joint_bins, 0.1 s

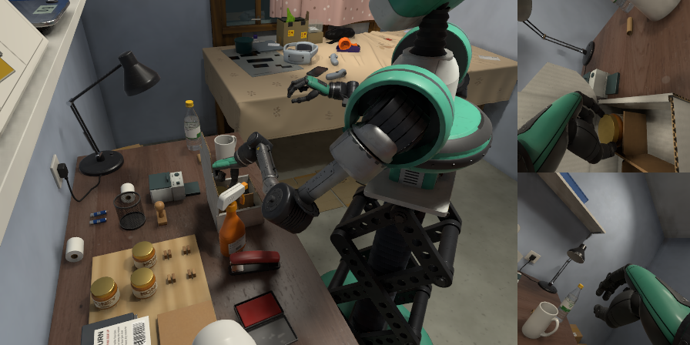R joints -31 54 12 119 12 12 38, 467 -286 265, 75 34 -57, 51 24 82, 13, tips 15 33 124, 24 61 125, 7 61 125, -10 40 66, -22 39 59. L joints 37 22 -59 88 -6 -81 47, 526 121 76, 5 41 -91, -100 2 -5, 31, tips 14 -17 124, 15 -80 125, 6 -45 63, -10 -43 56, -22 -42 51. Torso joints 313. Base. Camera -51 871 821, 40 -70 -58, -87 -50 0

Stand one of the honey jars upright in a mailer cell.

128 128 128 128 128 128 128 35 128 128 128 128 128 128 128 128 128 128 128 128 128 128 128 128 128 128 126 127 129 129 40 128 128 128 128 128 128 128 128 128 128 128 128 128 128 128 128 128 128 128
